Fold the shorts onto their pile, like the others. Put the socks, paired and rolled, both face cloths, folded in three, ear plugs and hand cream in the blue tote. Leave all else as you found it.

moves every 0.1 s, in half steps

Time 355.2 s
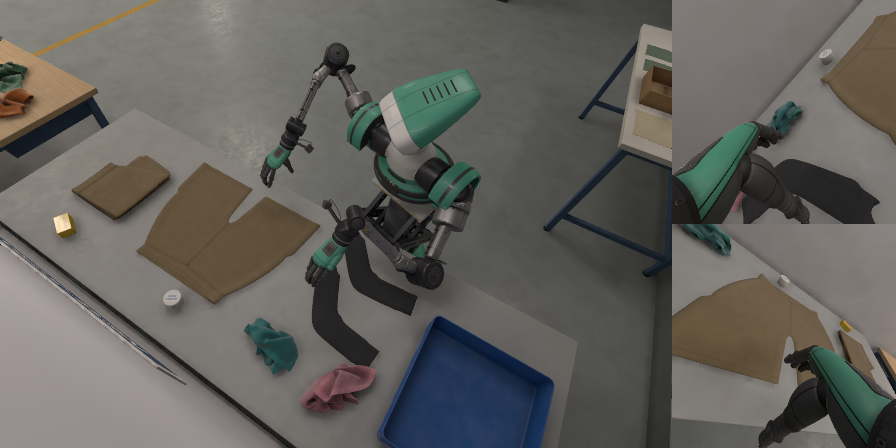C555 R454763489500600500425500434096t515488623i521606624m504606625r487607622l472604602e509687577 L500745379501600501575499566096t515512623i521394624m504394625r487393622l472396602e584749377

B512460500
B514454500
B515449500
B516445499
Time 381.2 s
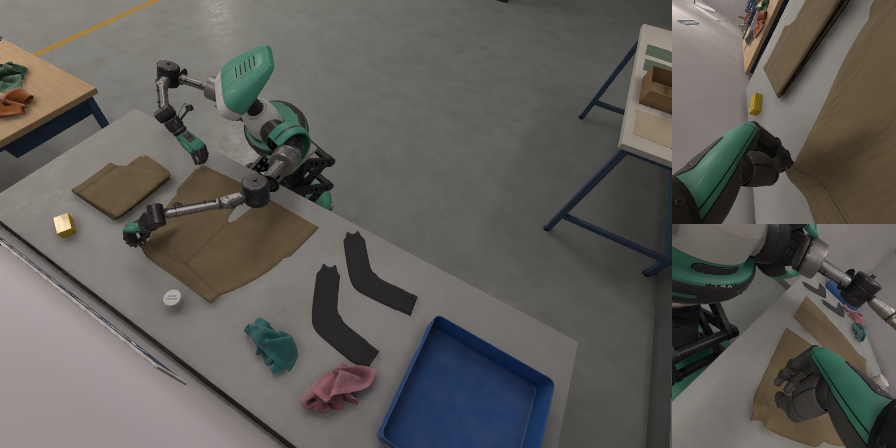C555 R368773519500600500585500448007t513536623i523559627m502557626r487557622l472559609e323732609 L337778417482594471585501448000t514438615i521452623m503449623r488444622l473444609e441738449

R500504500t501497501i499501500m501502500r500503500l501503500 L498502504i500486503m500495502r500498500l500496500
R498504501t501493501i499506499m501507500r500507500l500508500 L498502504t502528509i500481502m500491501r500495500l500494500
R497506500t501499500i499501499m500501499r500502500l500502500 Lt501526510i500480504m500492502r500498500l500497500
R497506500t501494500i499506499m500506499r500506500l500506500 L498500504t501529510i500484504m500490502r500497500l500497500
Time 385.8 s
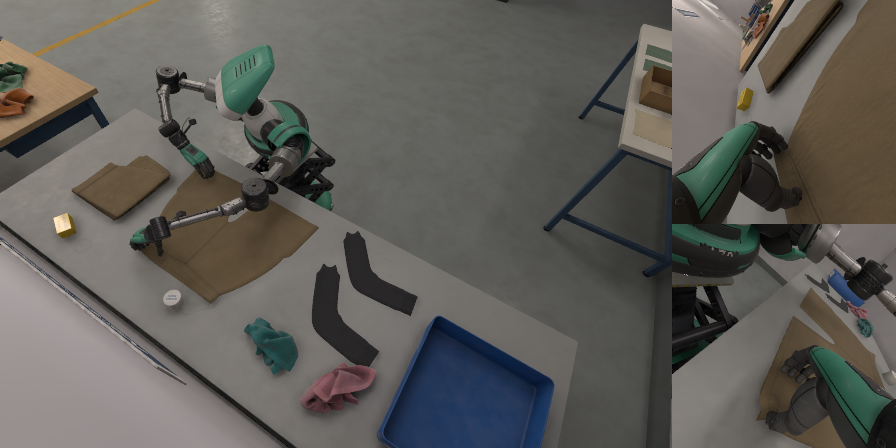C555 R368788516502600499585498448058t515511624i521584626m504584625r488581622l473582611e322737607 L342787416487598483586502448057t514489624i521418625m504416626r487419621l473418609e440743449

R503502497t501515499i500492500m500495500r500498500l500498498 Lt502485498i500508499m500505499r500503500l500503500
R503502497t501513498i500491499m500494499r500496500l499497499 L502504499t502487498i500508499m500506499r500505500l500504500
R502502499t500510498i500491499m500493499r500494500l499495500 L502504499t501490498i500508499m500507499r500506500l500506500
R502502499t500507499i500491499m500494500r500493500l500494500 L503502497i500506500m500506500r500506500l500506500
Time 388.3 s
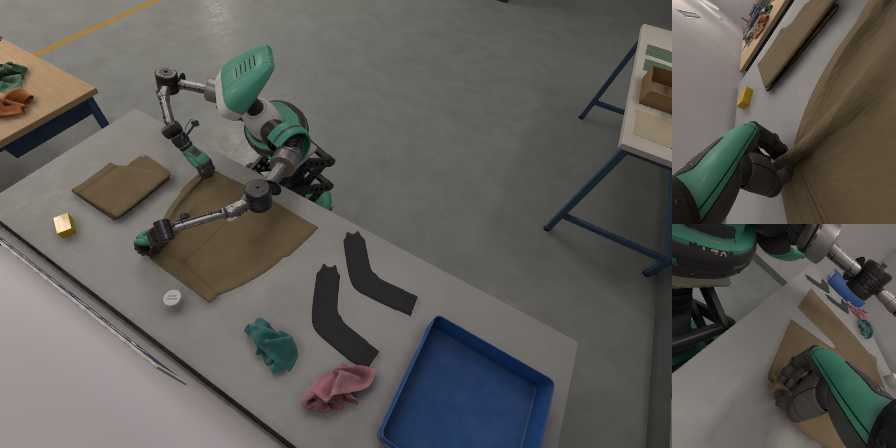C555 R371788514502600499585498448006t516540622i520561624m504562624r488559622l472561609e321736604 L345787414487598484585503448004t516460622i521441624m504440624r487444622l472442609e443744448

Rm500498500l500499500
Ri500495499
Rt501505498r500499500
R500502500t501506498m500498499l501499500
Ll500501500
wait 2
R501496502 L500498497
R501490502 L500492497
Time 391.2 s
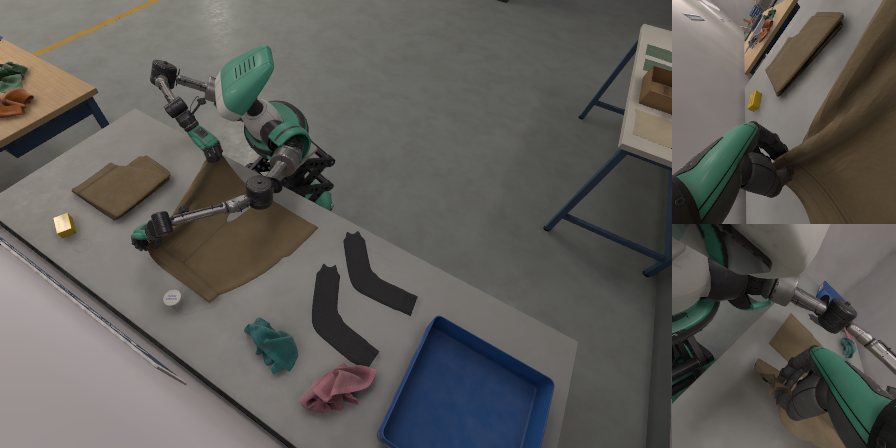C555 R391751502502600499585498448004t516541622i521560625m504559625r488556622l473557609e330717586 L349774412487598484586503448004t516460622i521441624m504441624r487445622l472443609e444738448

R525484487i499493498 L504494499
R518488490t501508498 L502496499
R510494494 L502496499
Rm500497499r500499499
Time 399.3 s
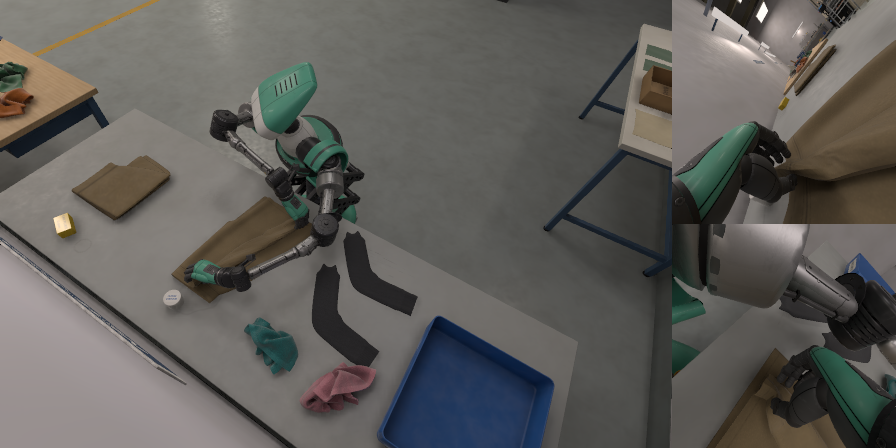C555 R475779447484598510584519449026t515526624i521567625m504567625r488568622l472569610e404721514 L395780384450587500577544453026t515474625i521433625m504433625r487432622l472430609e502754419

R501498502499500498500t500493500i500507500m500507500r500507500l500507500 L500496500498500494500t500506500i500494500m500494500r500494500l500494500
R500498503497500497500t500498500i500502500m500502500r500502500l500503500 L500494500496500493500t500501500i500498500m500498500r500499500l500499500
R498494501499500496500t500494500i500506500m500506500r500506500l500507500 L501492502495500491500t500506500i500493500m500493500r500494500l500493500
R497490500498500494500t500497500i500502500m500502500r500502500l500503500 L503490503495500491500t500501500i500499500m500499500r500499500l500498500
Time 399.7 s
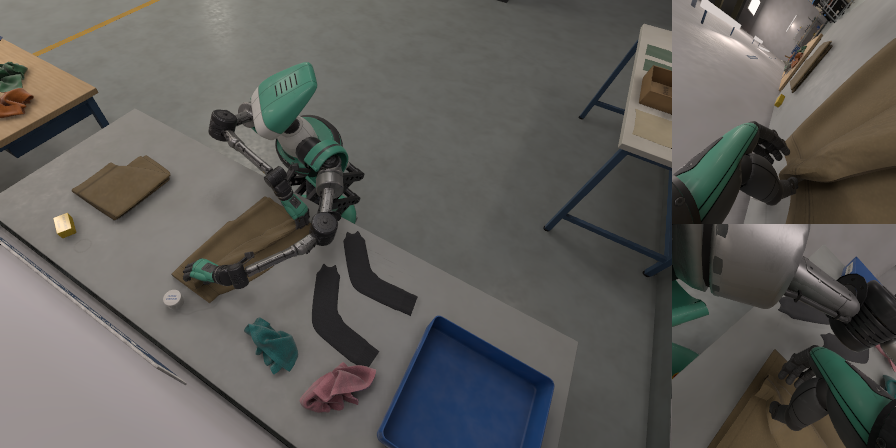C555 R475778448486599509584516449036t515521624i521573625m504573625r487573622l472576610e403722515 L395779384455589497579538452036t515478625i521428626m504427625r487428622l472425609e501752419

R496484501495500494500t500493500i500506500m500506500r500506500l500506500 L503482503494500490500t500507500i500494500m500494500r500494500l500494500
R494480502494500492500t500498500i500502500m500502500r500502500l500502500 L503480503491500486500t500502500i500499500m500499500r500499500l500499500
R494476502494500490500t500494500i500506500m500506500r500506500l500506500 L501476504489500483500t500507500i500494500m500494500r500493500l500494500
R494476502494500490500t500498500i500502500m500502500r500502500l500502500 L501474504489500483500t500501500i500499500m500499500r500498500l500499500
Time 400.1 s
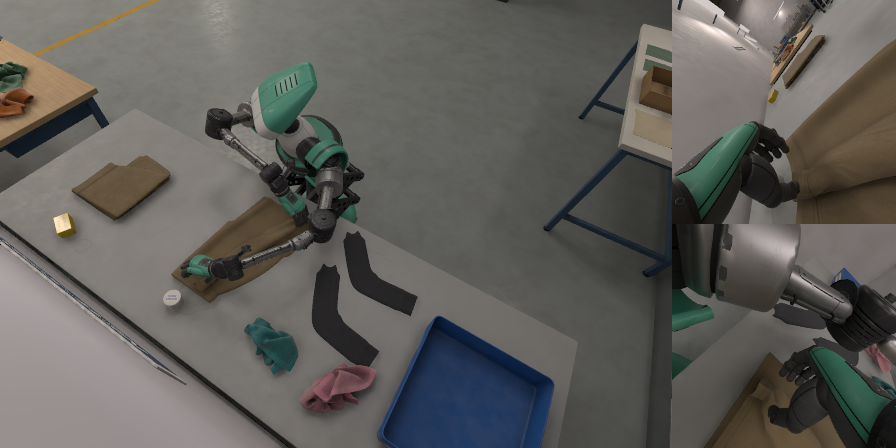C555 R474774447493600504585508448047t515516624i521578625m504578625r487578622l472581610e399722517 L396775384465593491582526450045t515483625i521423626m504423626r487423622l472420609e500748419

R494476502495500491500t500494500i500506500m500506500r500506500l500506500 L504474505490500485500t500506500i500494500m500494500r500494500l500494500
R494476502495500491500t500498500i500502500m500502500r500502500l500501499e485496510 L505478503493500485500t500501500i500499500m500499500r500499500l500499500
R496480501495500491500t500493500i500506500m500506500r500506500l501503500 L503482503493500488500t500506500i500494500m500494500r500494500l501496500
R498486501496500493500t500495500i500505500r500505500l501503500 L500484503494500492500t501506500i500494500m500494500r500494500l500495500
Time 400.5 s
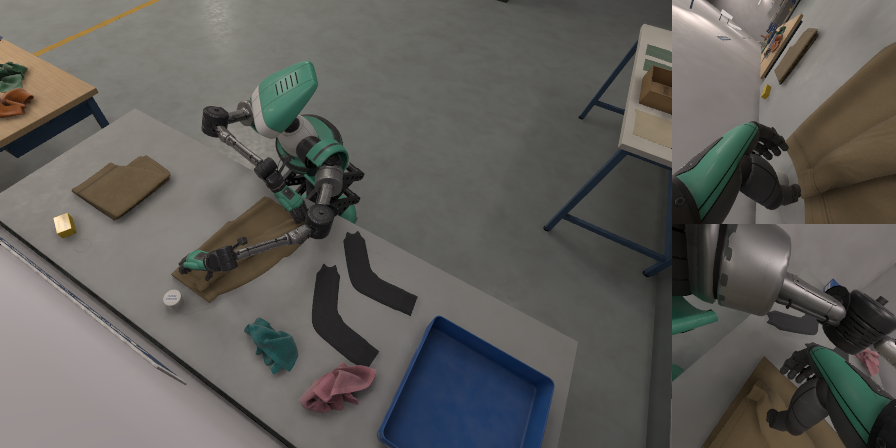C555 R473769448499600500585501448057t515511624i521583625m504583625r487583622l472585610e395721519 L397770384474595485584515448054t514488625i521419626m504418626r487418622l473416610e498742420

R498494501l501502500 L501494502l500495500
Rl500502500 Ll500497500
hold
hold
hold
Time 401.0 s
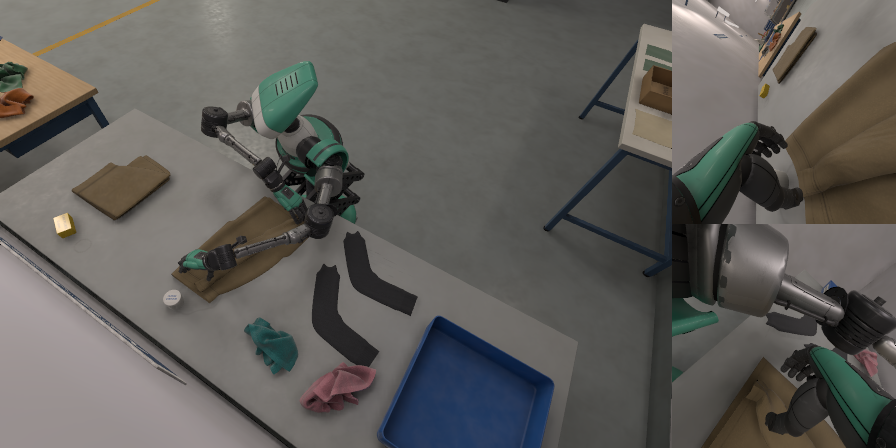C555 R473769448500600500585500448062t515508624i521586625m504585625r487586622l473588610e394722520 L397770384475596485584514448062t515492625i521415626m504415626r487414622l472412610e497741420

R500500500l500501500
R494502500499500498500t500498500i500502500m500503500r500502500l500502499 L501500504500500494500t500503500i500498500m500498500r500498500l500498499
R486506502496500495500 L501504507500500487500
R476508502495500491500t500496500i500504500m500504500r500504500l500503499 L503506510499500483500t500504500i500496500m500496500r500496500l500496499
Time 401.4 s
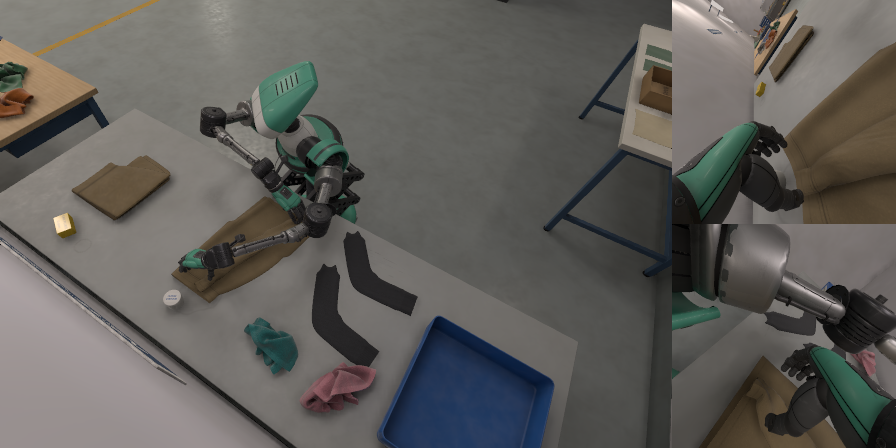C555 R471770448502600498585497448066t515507624i521587625m504588625r487588622l473587610e392723520 L397771385480597485585509448066t515494625i521413626m504413625r487412622l472410609e496741421

R470510502493500488500 L505508512498498479500
R470514502493500488500t500496500i500504500m500504500r500504500l499506498 L503508513498500476500t500504500i500496500m500496500r500496500l500497499
R470516502493500488500 L503510513498500476500
R472516500494500487500t500496500i500504500m500504500r500504500l500504498 L506512513499500477500t500504500i500496500m500496500r500496500l500497499
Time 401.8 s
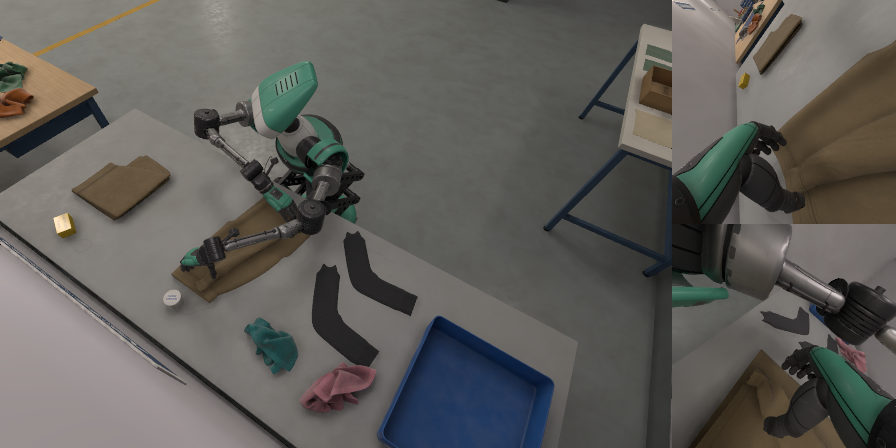C555 R465773448511599492585486449074t515503624i521592625m504592625r487592622l472593608e384729525 L399773388497599483586493449074t515498625i521409626m504409626r487408622l472407608e490738422

R474518501495500488500 L506514510498500479500
R479518500495500491500t500496500i500504500m500504500r500504500l500504498e477520517 L505514509499500483500t500504500i500496500m500496500r500496500l500497499
R486518502495500494500i500502500 L502516506500500487500
R492518499 L503516503499500493500
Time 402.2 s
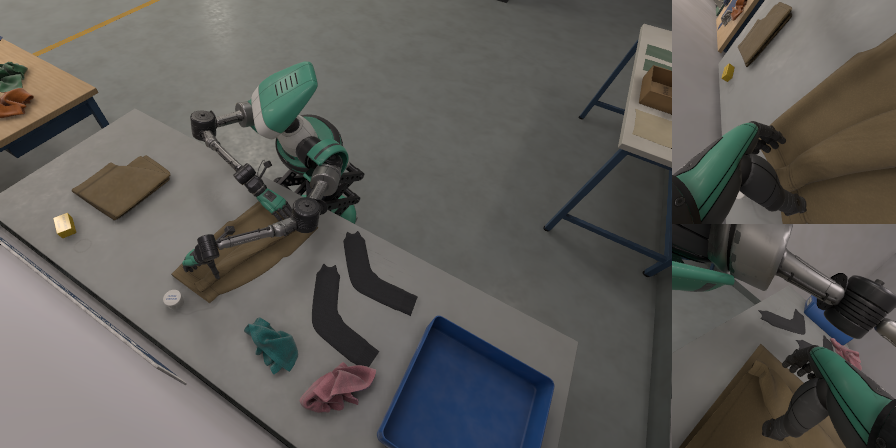C555 R461777448518598489584479449082t515498624i521596625m504596625r487596622l473593608e379734528 L400776389509598482584483449083t515502625i521404626m504404626r487404622l472404606e486737423

R499520498 L501516502
R502522499 L503520500
R503524500 L504522499
R504520499 L504518499
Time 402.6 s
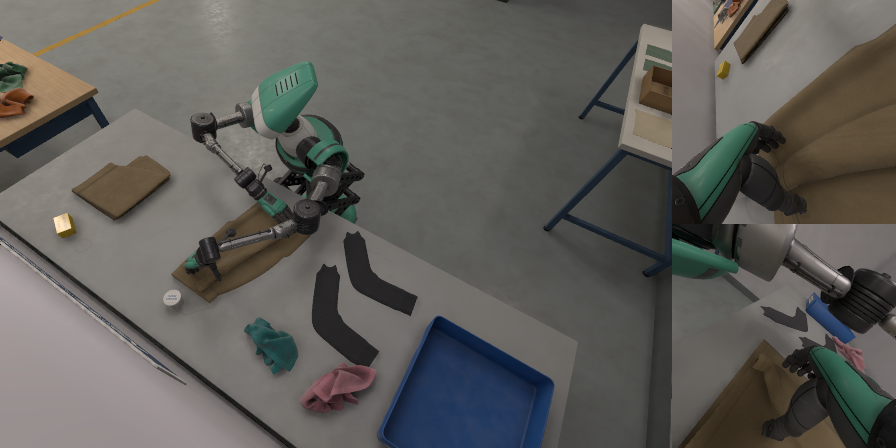C555 R461782447517598489584479449083t515498624i521596625m504596625r487597622l473593608e378737528 L401781389509598482584483449083t515503625i521404626m504404626r487404622l472403606e487739423

R506514498 L506514498
R507508496 L507508496
R509504495 L509502495
R514500491 L512498493
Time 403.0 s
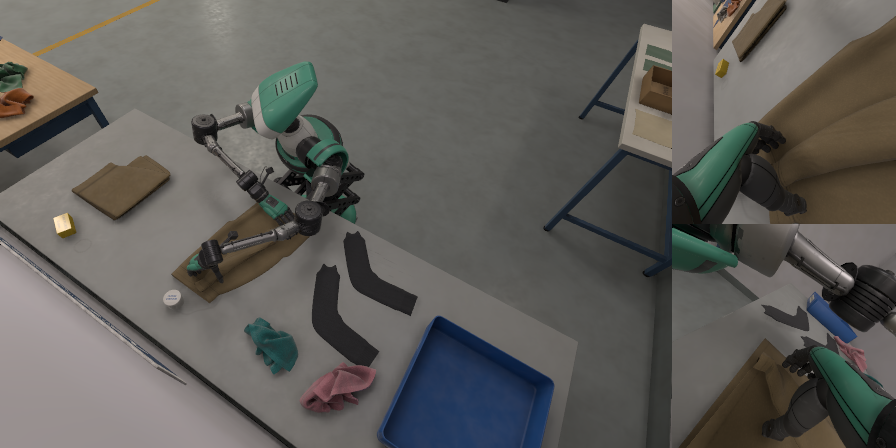C555 R463784446517598489584480449083t515498624i521596625m504596625r487597622l473593608e379738526 L402782388509598482584483449083t515502625i521404626m504404626r487404622l472403606e488740422

R518500490 L518498490
R521500488 L521500488
R522498486 L524500488
R525498487e520492483 L524500488
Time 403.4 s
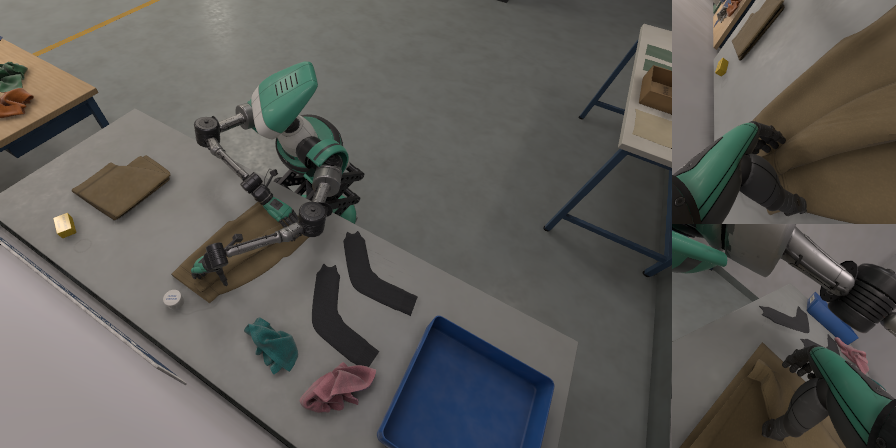C555 R468783443517598489584480449083t515498624i521596625m504596625r487597622l473593608e383738523 L407783385509598482584483449083t515503625i521404626m504404626r487404622l472403606e492741421

R525498487e521492482 L524498485
R525500487e520498483 L522498486
R522498486499500498500e518500485 L522498486
R522496486 L524496488
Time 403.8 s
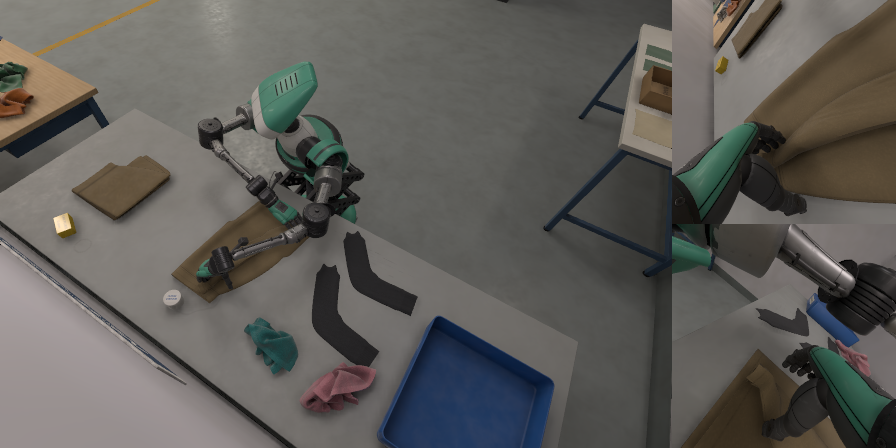C555 R473783440518598489584479449083t515498624i521596625m504596625r487597622l473593608e387737519 L412782382509598482584483449083t515503625i521404626m504404626r487404622l472403606e495741421

R524494488497500497500 L525496487
R525492487499500496500 L525496487
R524492485498500494500 L524496485
R524492485496500495500 L524494485
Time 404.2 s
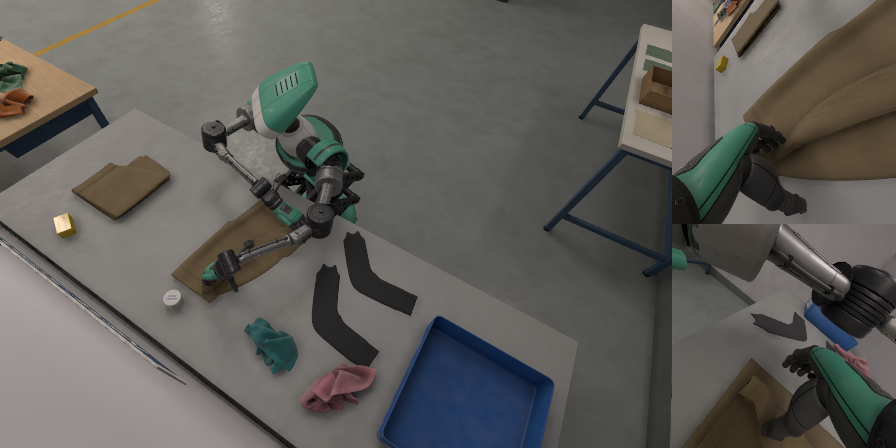C555 R478782437521597488583476450083t515498624i521596625m504596625r487597622l473593608e391738516 L417782379509598482584483449083t515502625i521404626m504404626r487404622l472403606e498741420

R524492488496500495500 L525494487
R524494488496500495500 L525496487
R524496488496500495500 L524498488
R522498486498500494500 L524498485
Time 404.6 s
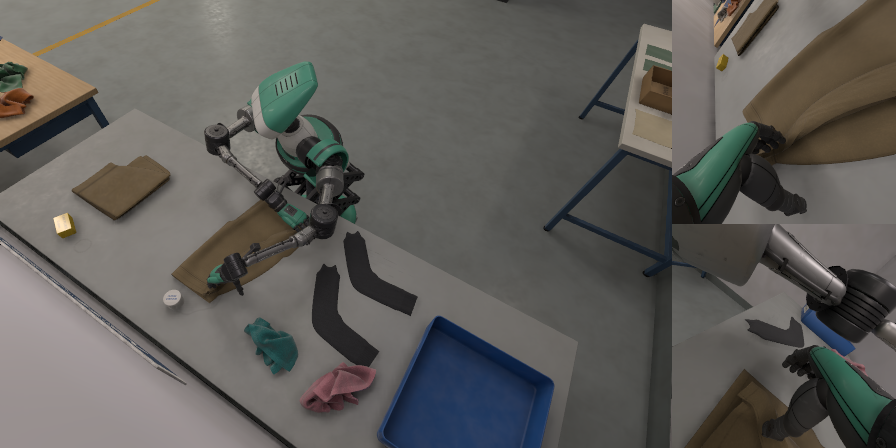C555 R483781434524596485582472451083t515498624i521596625m504596625r487597622l473593608e394739514 L422781376509598482584483449083t515502625i521404626m504404626r487404622l472403606e501741420

R522498486496500493500 L524498485e510492499
R525500487495500494500e515502490 L525500487
R524500485496502495500 L527500485
R526500484496500495500 L528502484
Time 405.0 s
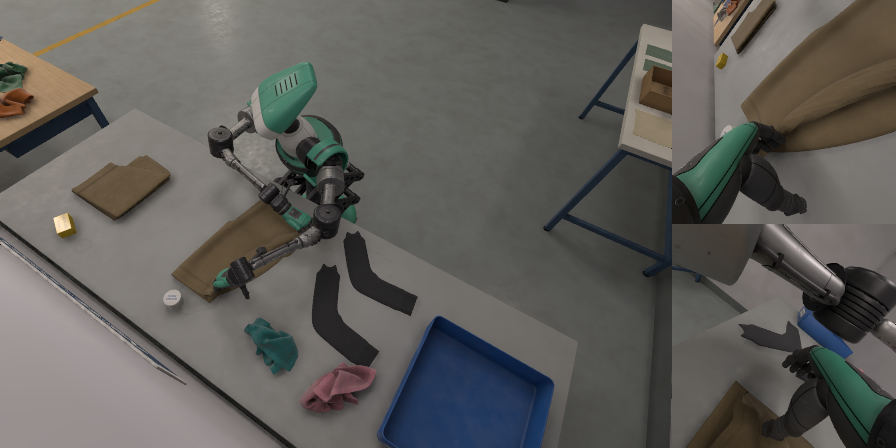C555 R488781431528594483581467451083t515498624i521596625m504596625r487597622l473593608e398741511 L428781373509598482584483449083t515502625i521404626m504404626r487404622l472403606e504741420

R525500487496500493500 L527502482
R524500488496500493500 L524502485
R519500489496500495500 L522502489
R518500490497500497500 L519502492
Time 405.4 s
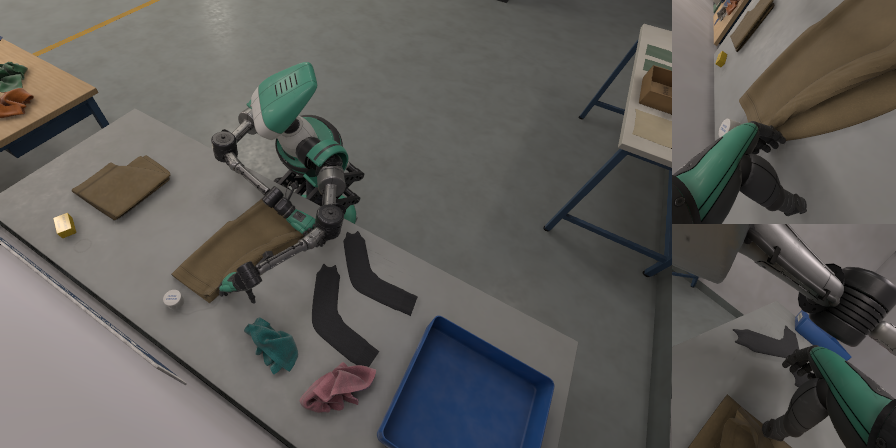C555 R493781428532593481579463452083t515498624i521596625m504596625r487597622l473593608e401744509 L433782370509598482584483449083t515502625i521404626m504404626r487404622l472403606e506742420

R512500493497500497500 L515502493
R507500496 L509500495
L503500497
hold
R500500500
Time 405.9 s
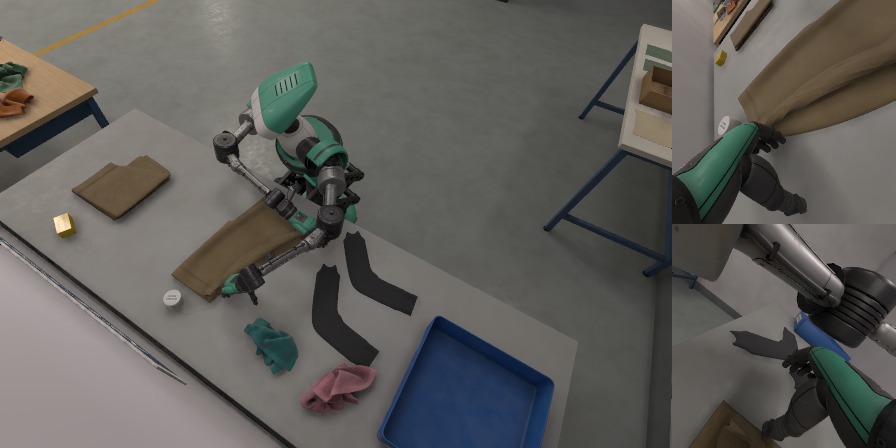C555 R495781427533592480579461452083t515498624i521596625m504596625r487597622l473593608e403745509 L434782369509598482584483449083t515502625i521404626m504404626r487404622l472403606e507742420

hold
hold
R495488507500502500500 L504488507503498497500
R489476512501504502500 L504476515505498496500
R481466518503504503500 L507466523505500496500
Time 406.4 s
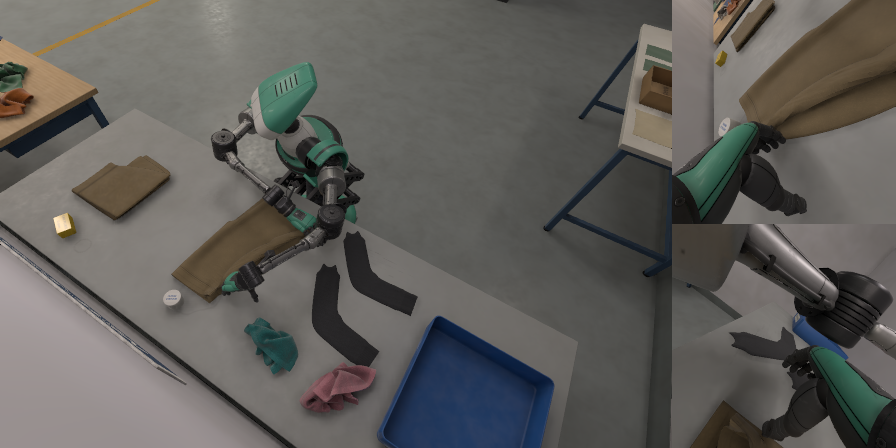C555 R493778428532593480578462451083t515498624i521596625m504596625r487597622l473593608e401743509 L435779371511598484584483449083t515502625i521404626m504404626r487404622l472403606e507741420

R474462522501504504500 L509464526507498496500
R467460526502506506500e472454523 L510464531509498495500
R462460529505506506500e471452527 L510468536507498496500
R459462529505508506500e470454530 L509474542506500498500e528490505
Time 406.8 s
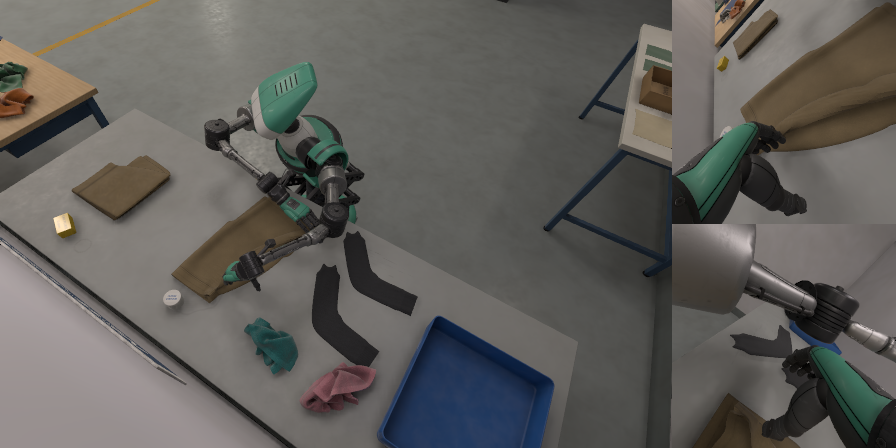C555 R485769434528594481577466446083t515498624i521596625m504596625r487597622l473593608e395734514 L437772378514599490584483449083t515502625i521404626m504404626r487404622l472403606e510739420

R456466529505508506500e469460534 L510484543
R450470531505510506500 L504490551502500499500
R443474535505512506500 L500500562
R433474538506514508500 L493504576
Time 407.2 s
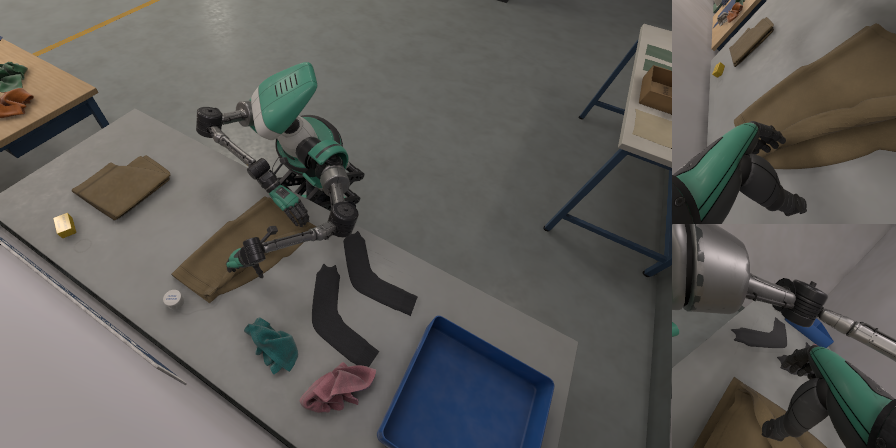C555 R474763441522596482574471439083t515498624i521596625m504596625r487597622l473593608e388725523 L438771390515598490584482449083t515502625i521404626m504404626r487404622l472403606e518739421

R425474542506516508500e461462559 L490508584
R420476544506518508500e462462566 L487510587
R417478544509518508500e464466569 L487510581
R418484543509518508500 L489514564
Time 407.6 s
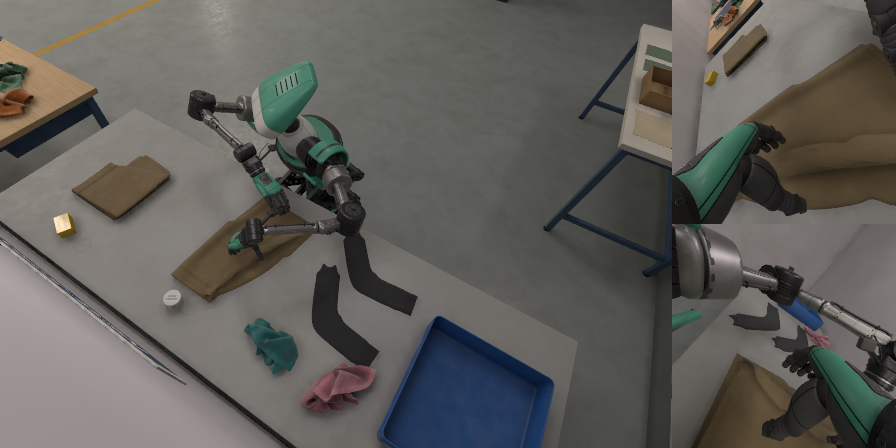C555 R456758450515598484566479428083t515498624i521596625m504596625r487597622l473593608e379717537 L435773408515598490584482449083t515502625i521404626m504404626r487404622l472403606e524740422

R420486539509520508500 L492514546
R422492532508522506500 L495518528
R421492527508522506500 L499522514
R421494524508522506500e485488554 L500528506
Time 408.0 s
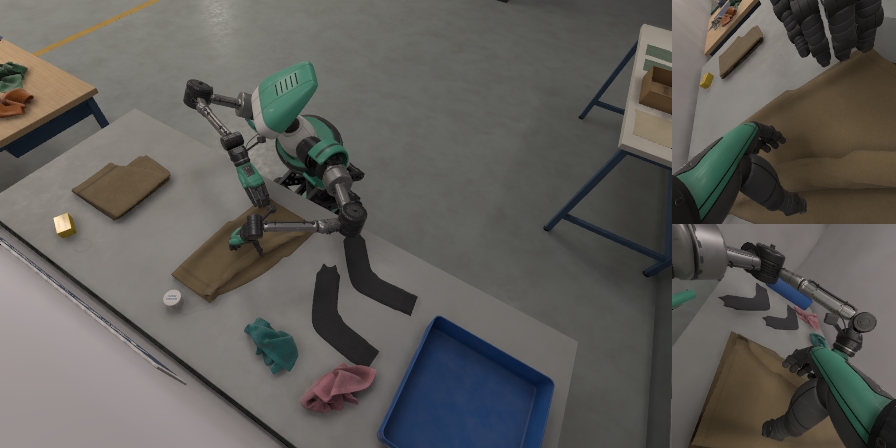C555 R438757457508599488554485417083t515498624i521596625m504596625r487597622l473593608e373715551 L435778413515598491584482449083t515502625i521404626m504404626r487404622l472403606e526741422

R422494519507522505500e490488550 L501530504
R425494516507522505500 L501524502
R429496512507524505500 L501516502
R435498510505524503500 L509508498
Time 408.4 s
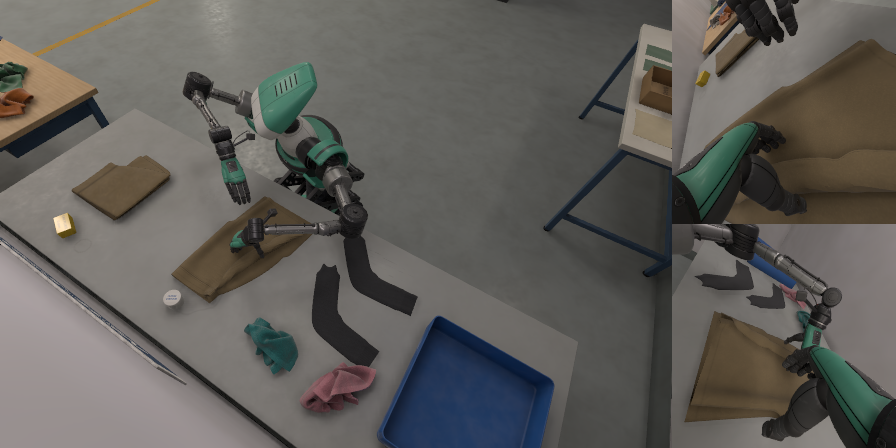C555 R422756461504600491539491409083t515498624i521596625m504596625r487597622l473593608e371713561 L435783414515598491584483449083t515502625i521404626m504404626r487404622l472403606e526743423

R440498509505522503500 L516502491
R445498507505520503500 L526500484
R449498504504520502500e503490519 L534500479
R453500500504520502500 L539500478
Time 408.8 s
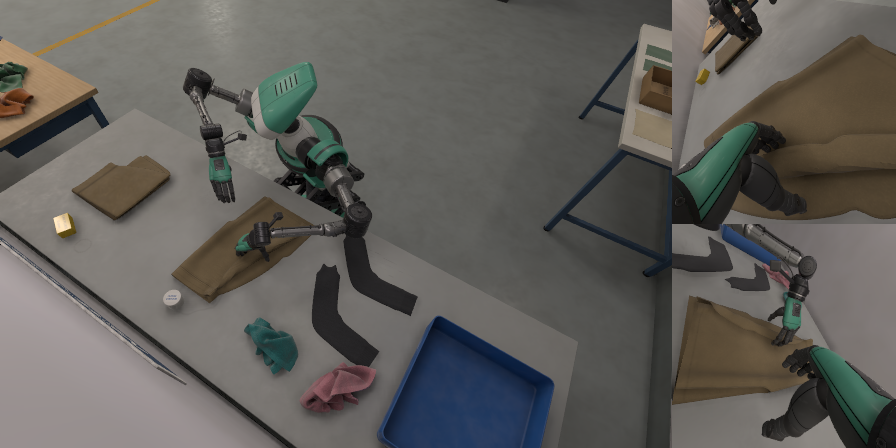C555 R410756462502600495525494403083t515498624i521596625m504596625r487597622l473593608e370713566 L441783410515599491584483449083t515502625i521404626m504404626r487404622l472403606e530744424

R457498499504518502500 L539498478
R463500497504516502500 L537500479
R467500491503516500500 L533498480
R471500490503516500500 L531498481
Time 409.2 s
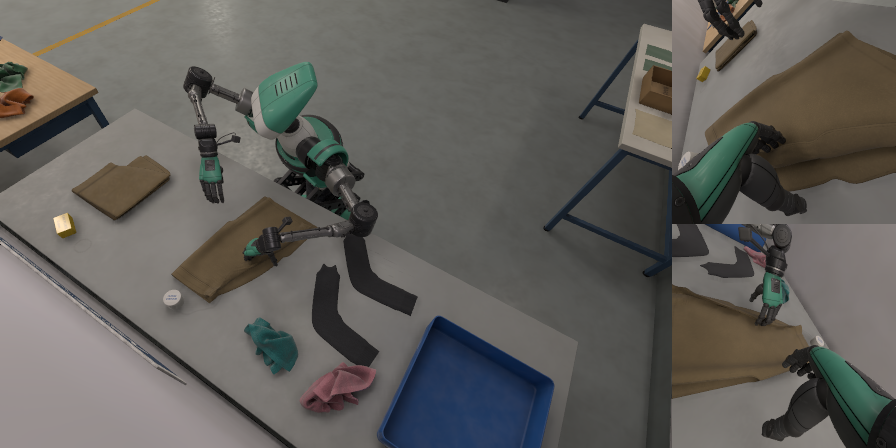C555 R402756461501600497512497401083t515498624i521596625m504596625r487597622l473593608e371712567 L448783405514599491584483449083t515502625i521404626m504404626r487404622l472403606e536745426

R473502489503514500500 L530498483
R474502488501514502500 L530498483
R475502489501514502500 L530498483
R477502488501512502500 L530498483
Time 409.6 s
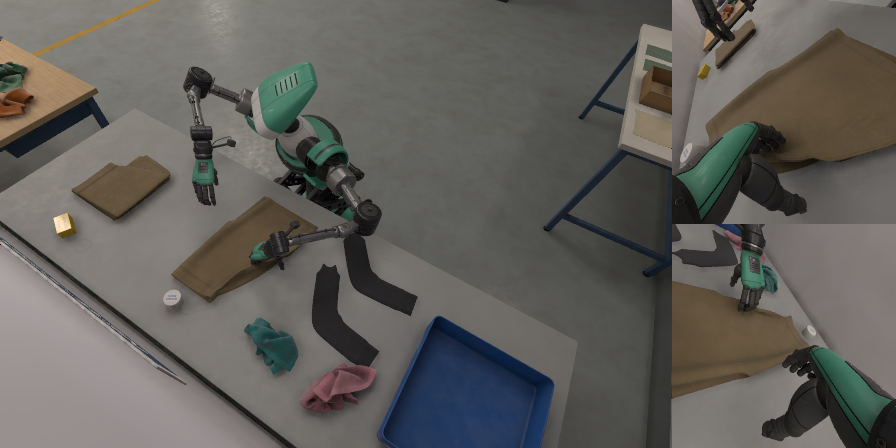C555 R396757459500600499502499400083t515498624i521596625m504596625r487597622l473593608e371711565 L455782401514599491584483449083t515502625i521404626m504404626r487404622l472403606e539746427

R480502488503512500500e508490491 L528498484
R483502489501512502500 L528498484
R484500487500514500500 L528498484
R484502487500512500500 L528500484
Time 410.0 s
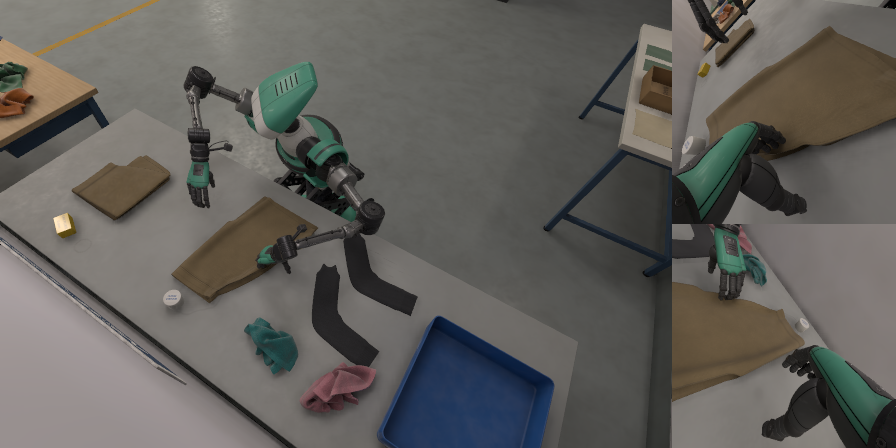C555 R392757456500600500493500400083t515498624i521596625m504596625r487597622l473593608e373709563 L461782398514599491584483449083t515502625i521404626m504404626r487404622l472403606e542747429

R483502489500512500500 L529500481
R485502489500512500500 L527500482
R488502489498512501500 L527500485
R491502489498510501500 L527500485
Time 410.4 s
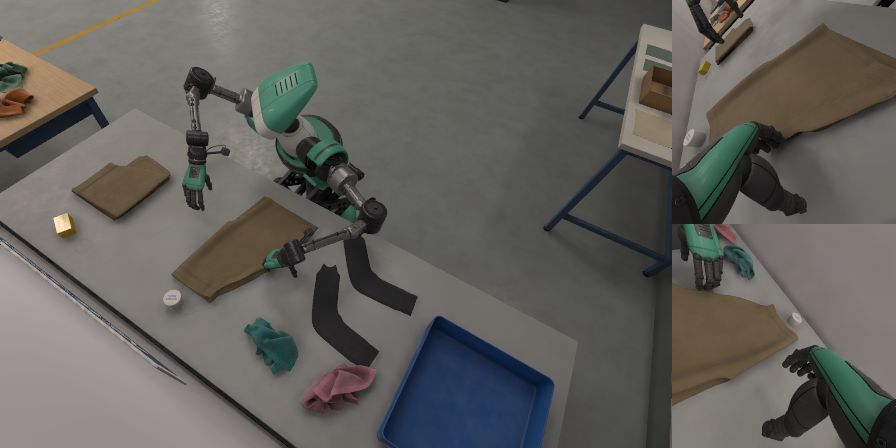C555 R389758453500600500484500401083t515498624i521596625m504596625r487597622l473593608e373709561 L467782394514599491584483449083t515502625i521404626m504404626r487404622l472403606e544748430

R491502489500510500500 L527498485
R491504489500512500500 L524486485
R493506488500512500500 L521476482
R494504490500510500500 L517468483
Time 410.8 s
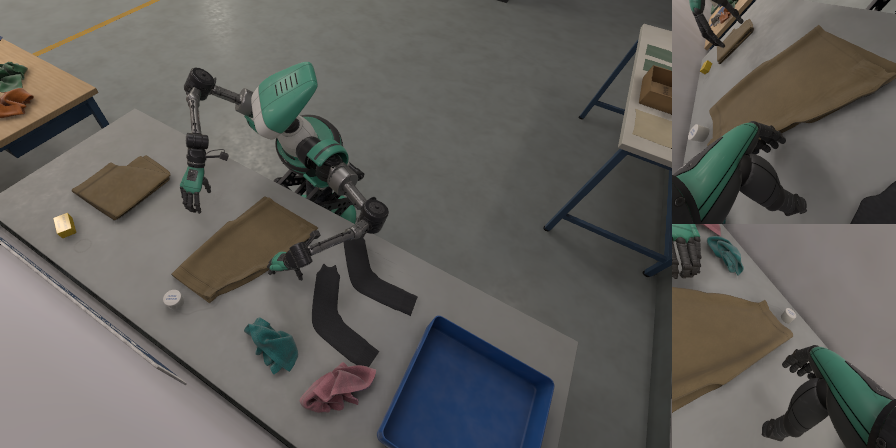C555 R387759451500600500476500403083t515498624i521596625m504596625r487597622l473593608e375708559 L472779390514599491584483449083t515502625i521404626m504404626r487404622l472403606e545748431

R496504493500508500500 L512468487
R497502497 L506478492
hold
hold
hold
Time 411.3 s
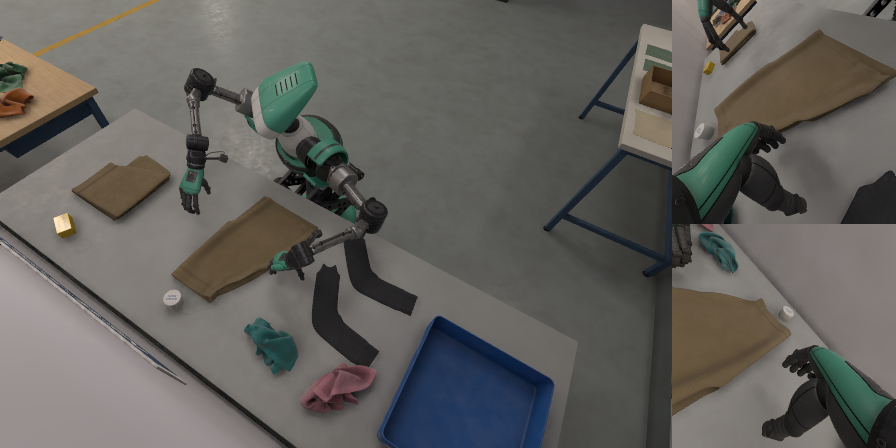C555 R387760450500600500474500404083t515498624i521596625m504596625r487597622l473593608e375708558 L473775389514599491584483449083t515502625i521404626m504404626r487404622l472403606e544747430

R497498505500498500500 L491496502500494500500
R493498511500494500500e499498511 L481492503501488502500
R490498513500492500500e494502515 L471488503501482502500
R489498515500492500500 L469486503500480503500
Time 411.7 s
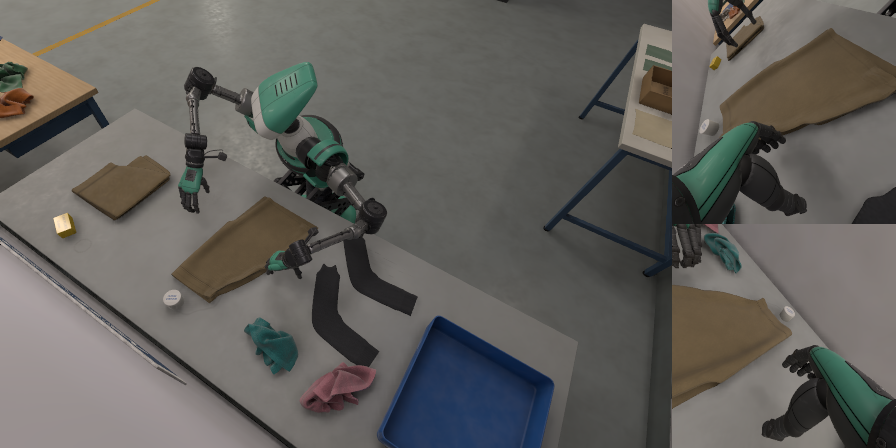C555 R385760452500600500477500403083t515498624i521596625m504596625r487597622l473593608e374708560 L469774389515599493588484456083t515502625i521404626m504404626r487404622l472403606e543747430

R486498517500490500500 L463484503500478503500
R486498520500490500500 L460486502500476503500
R486498520500490500500 L456484503500474503500e489490493
R484498521500488500500 L454484505501472504500e489488493
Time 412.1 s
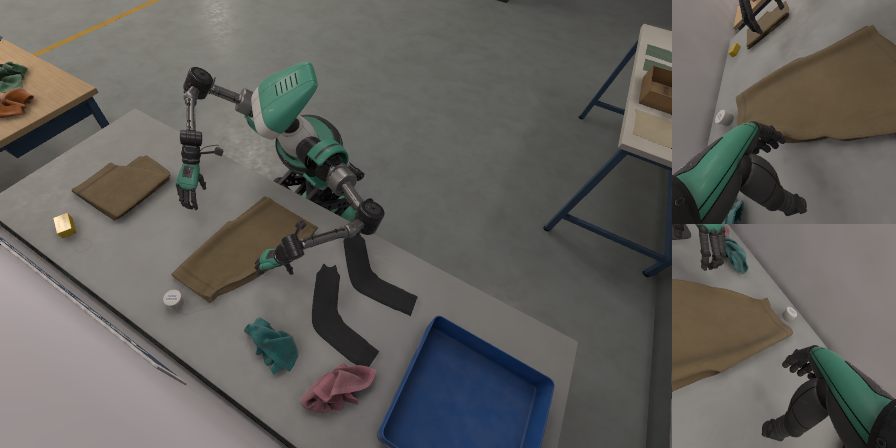C555 R382759456500600500484500401083t515498624i521596625m504596625r487597622l473593608e372711564 L461771390514599495595485472083t515502625i521404626m504404626r487404622l472403606e541745428

R482496523500486500500 L453484503501470504500e488490492
R482498523500486500500 L452486502501470504500e485494492
R482498523500486500500 L449486501498470504500e482494491
R482496523500488500500 L450488503498470504500e482492491
